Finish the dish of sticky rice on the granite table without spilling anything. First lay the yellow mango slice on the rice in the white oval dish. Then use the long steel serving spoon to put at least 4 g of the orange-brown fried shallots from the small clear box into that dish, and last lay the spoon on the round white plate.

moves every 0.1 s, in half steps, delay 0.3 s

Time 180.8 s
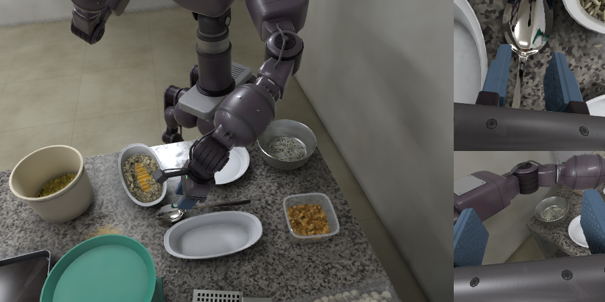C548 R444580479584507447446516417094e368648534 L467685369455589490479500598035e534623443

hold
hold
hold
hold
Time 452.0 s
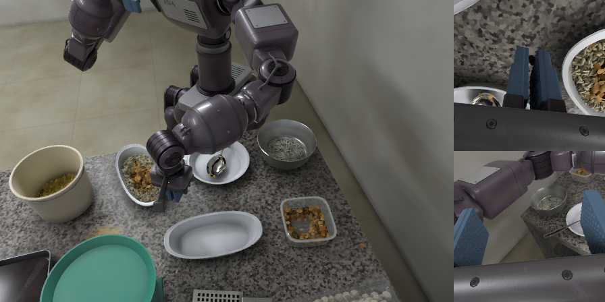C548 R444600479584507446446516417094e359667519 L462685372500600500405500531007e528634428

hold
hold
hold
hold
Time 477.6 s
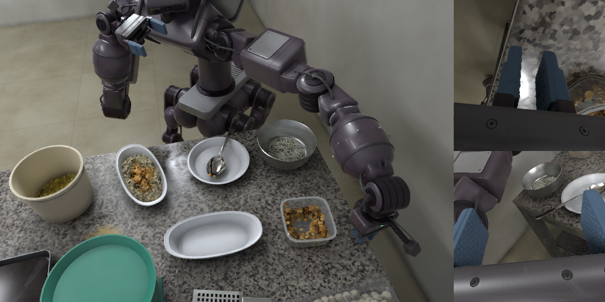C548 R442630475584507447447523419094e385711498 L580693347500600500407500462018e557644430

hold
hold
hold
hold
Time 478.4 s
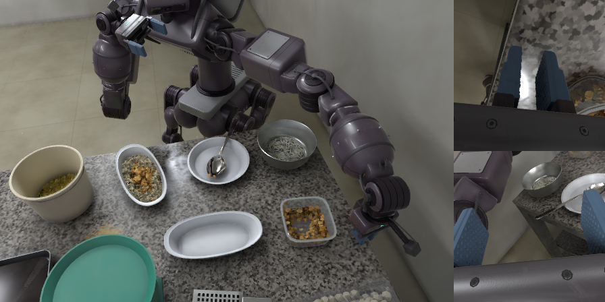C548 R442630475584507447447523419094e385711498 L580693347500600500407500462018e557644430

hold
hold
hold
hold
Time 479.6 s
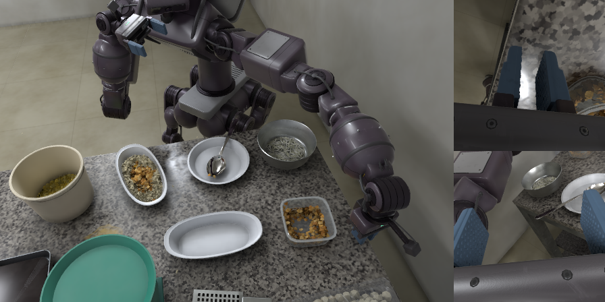C548 R442630475584507447447523419094e385711498 L580693347500600500407500462018e557644430

hold
hold
hold
hold
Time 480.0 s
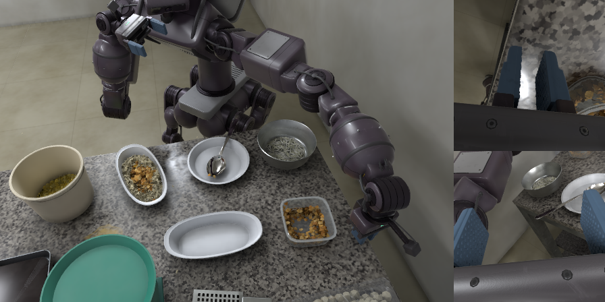C548 R442630475584507447447523419094e385711498 L580693347500600500407500462018e557644430

hold
hold
hold
hold
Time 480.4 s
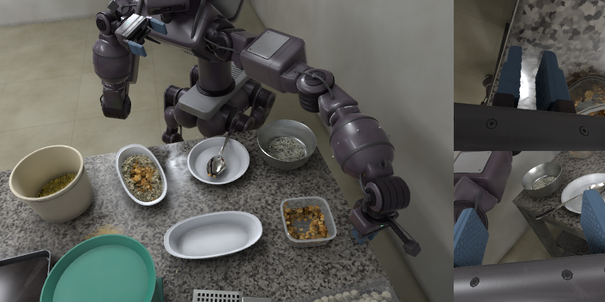C548 R442630475584507447447523419094e385711498 L580693347500600500407500462018e557644430

hold
hold
hold
hold
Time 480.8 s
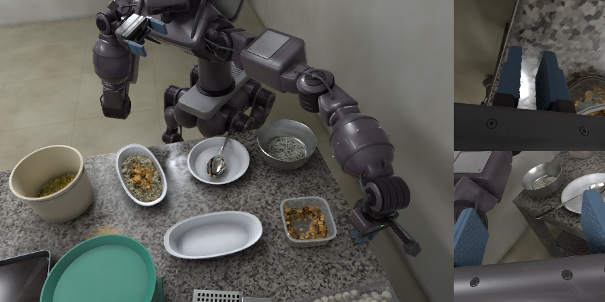C548 R442630475584507447447523419094e385711498 L580693347500600500407500462018e557644430

hold
hold
hold
hold
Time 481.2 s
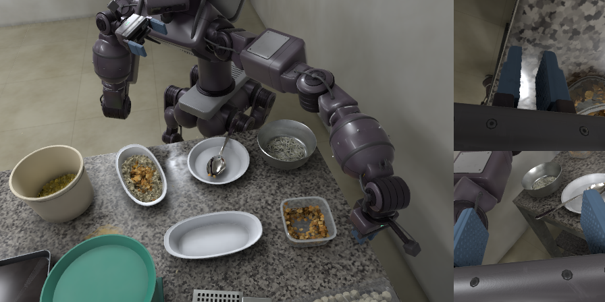C548 R442630475584507447447523419094e385711498 L580693347500600500407500462018e557644430

hold
hold
hold
hold
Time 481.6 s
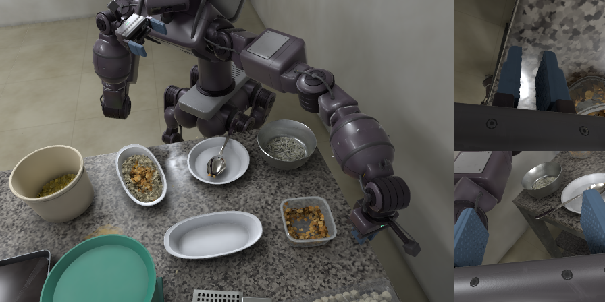C548 R442630475584507447447523419094e385711498 L580693347500600500407500462018e557644430

hold
hold
hold
hold
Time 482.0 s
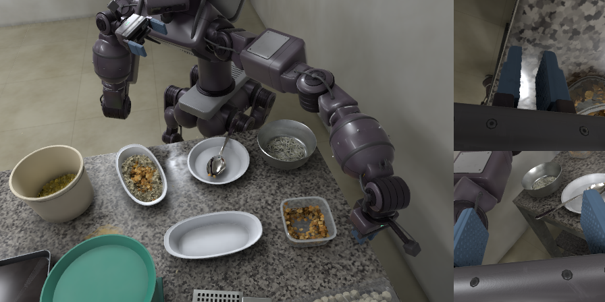C548 R442630475584507447447523419094e385711498 L580693347500600500407500462018e557644430

hold
hold
hold
hold
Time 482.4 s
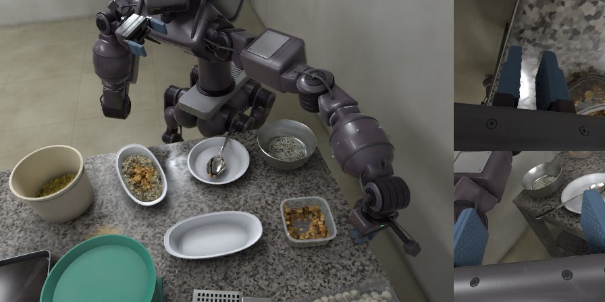C548 R442630475584507447447523419094e385711498 L580693347500600500407500462018e557644430

hold
hold
hold
hold
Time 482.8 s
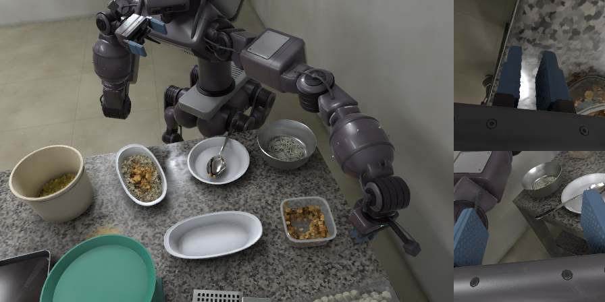C548 R442630475584507447447523419094e385711498 L580693347500600500407500462018e557644430

hold
hold
hold
L503502514
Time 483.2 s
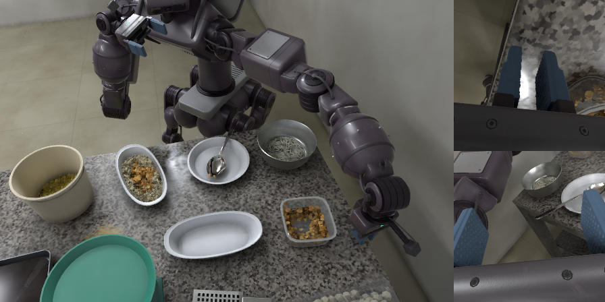C548 R442630475584507447447523419094e385711498 L580693347500600500407500462018e557644430

L505502528498502501500
L507502540
L504504543
L504514530
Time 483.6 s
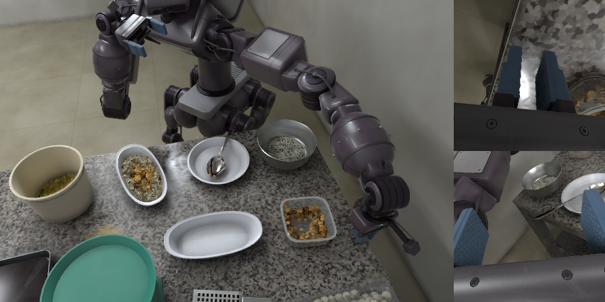C548 R442631475585507447447523419094e385711498 L581694348500600500407500462018e558643431

L503518516500498500500
L501516504
hold
hold
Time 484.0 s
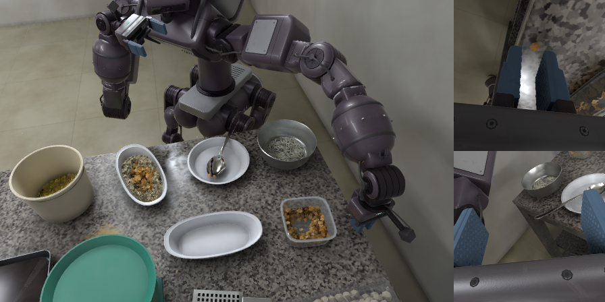C548 R442630475584507447447523419094e385711498 L581695355500600499407500463018e560627436

hold
hold
hold
L500502500
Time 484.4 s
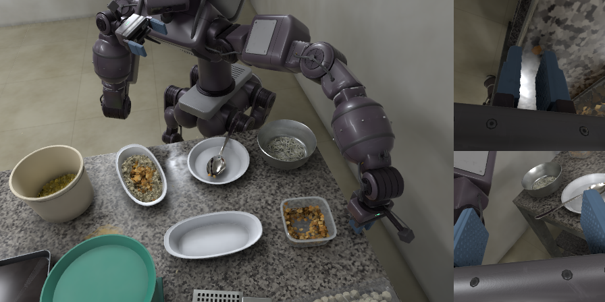C548 R442630475584507447447523419094e385711498 L581697356500600499407500462018e560627436

L498506501502500499500
L498508501
L500508500
L500506500
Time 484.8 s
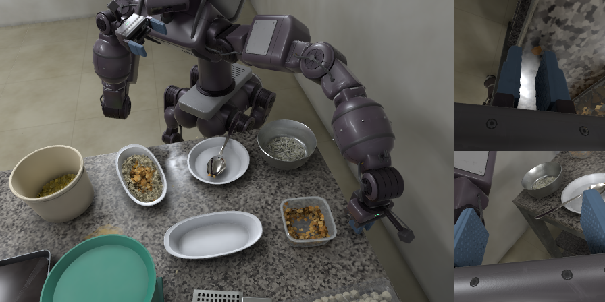C548 R442630475584507447447523419094e385711498 L581697356500600500407500462018e560627436

L500506500
L500506500
L500504500
L500504500
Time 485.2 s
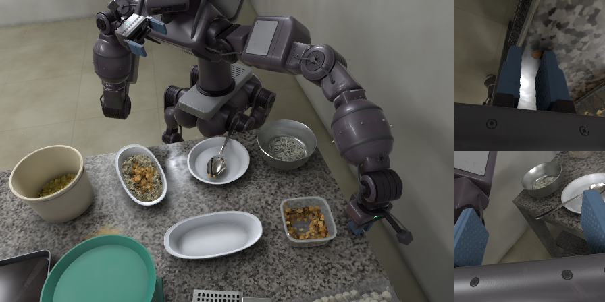C548 R442630475584507447447523419094e385711498 L581699356500600500407500462018e561629436

L500504500
L500506500
L500500500
hold
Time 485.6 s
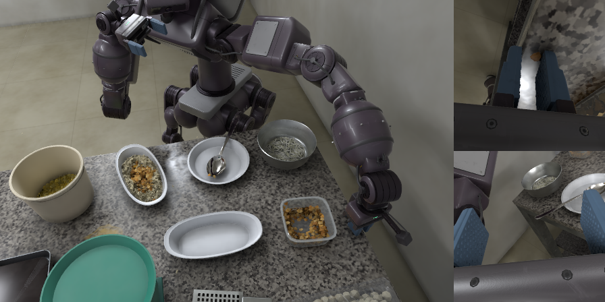C548 R442630475584507447447523419094e385711498 L581699356500600500407500462018e561629436

hold
hold
hold
hold
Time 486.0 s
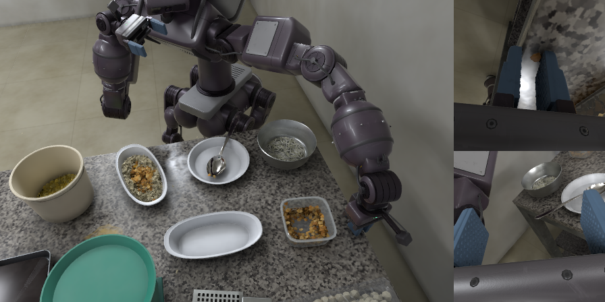C548 R442631475584507447447523419094e385711498 L581700356500600500407500462018e561630436

L500502500
L500502500500500500490
hold
hold
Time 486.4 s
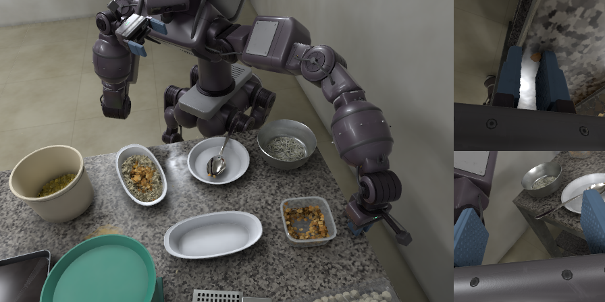C548 R442630475584507447447523419094e385711498 L581700356500600500407500462018e561630436

hold
hold
hold
hold
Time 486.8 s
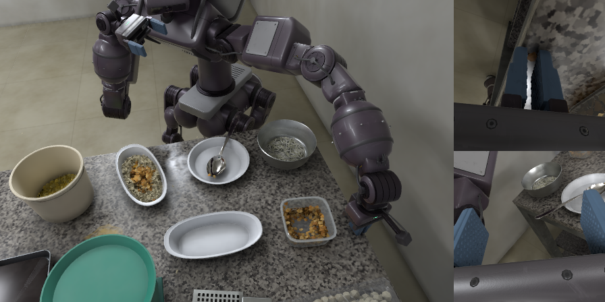C548 R442630475584507447447523419094e385711498 L581700356500600500407500463006e561630436

hold
hold
hold
hold
